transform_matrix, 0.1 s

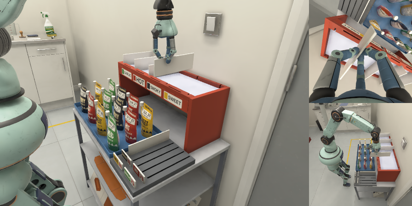R 543 -169 387, 8 -2 -100, 0 100 -2, 0, tips 0 -12 146, 5 4 145, -5 4 146. Base. Camera 57 -773 571, 52 73 -44, 82 -58 2
matrix: -0.997 -0.004 0.080 0.543 -0.006 1.000 -0.024 -0.169 -0.080 -0.025 -0.997 0.387; gripper: 0.000; thumb: 0.000 -0.012 0.146; index: 0.005 0.004 0.145; middle: -0.005 0.004 0.146
base: 0.000 0.000 0.000

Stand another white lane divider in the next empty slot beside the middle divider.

matrix: -0.995 -0.001 0.097 0.592 -0.003 1.000 -0.025 -0.151 -0.097 -0.026 -0.995 0.381; gripper: 0.013; thumb: 0.000 0.007 0.135; index: -0.015 -0.009 0.129; middle: 0.016 -0.009 0.128
